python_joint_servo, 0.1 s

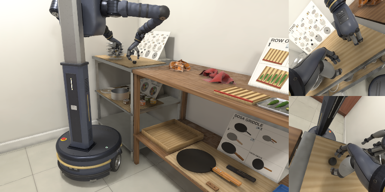R joints 82 77 -114 124 97 -59 -80, 304 -289 905, 10 -18 -98, -48 85 -21, 46, tips 15 16 124, 23 77 125, 6 77 125, -10 40 66, -21 39 59. L joints 57 8 -93 120 24 -84 66, 323 -127 937, 0 0 -100, -73 68 -1, 22, tips 15 -28 124, 23 -65 126, 6 -65 125, -10 -40 66, -21 -39 59. Torso joints 772. Base. Camera -1332 -841 1168, 91 26 -33, 28 -96 2
right.servo_j([1.431, 1.344, -1.981, 2.162, 1.693, -1.025, -1.403])
right.gripper.move(0.046)
right.move_thumb(0.015, 0.016, 0.124)
right.move_index(0.023, 0.077, 0.125)
right.move_middle(0.006, 0.077, 0.125)
right.move_ring(-0.010, 0.040, 0.066)
right.move_little(-0.021, 0.039, 0.059)
left.servo_j([1.001, 0.137, -1.630, 2.088, 0.413, -1.462, 1.156])
left.gripper.move(0.022)
left.move_thumb(0.015, -0.028, 0.124)
left.move_index(0.023, -0.065, 0.126)
left.move_middle(0.006, -0.065, 0.125)
left.move_ring(-0.010, -0.040, 0.066)
left.move_little(-0.021, -0.039, 0.059)
torso.move(0.772)
base.move(0.000, 0.000, 0.000)

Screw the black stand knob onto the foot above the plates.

right.servo_j([1.385, 1.317, -1.996, 2.131, 1.666, -0.974, -1.413])
right.move_thumb(0.015, 0.017, 0.124)
right.move_little(-0.021, 0.040, 0.059)
left.servo_j([1.000, 0.137, -1.631, 2.089, 0.412, -1.463, 1.157])
left.move_thumb(0.015, -0.028, 0.125)
left.move_index(0.023, -0.066, 0.126)
left.move_middle(0.006, -0.065, 0.126)
